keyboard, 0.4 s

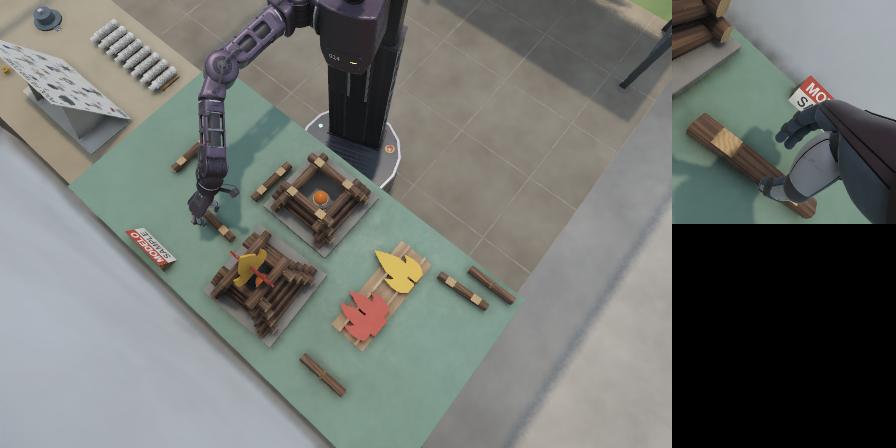R -388 1163 411, 0 100 0, -68 0 -73, 40, tips 13 13 104, 20 65 106, 6 66 105, -9 34 55, -18 32 49. Base. Camera 1225, 0 95 31, 100 0 0

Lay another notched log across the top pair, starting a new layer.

> f5 x3 thumb 0 3 0 index 0 -2 0 middle 0 -2 1
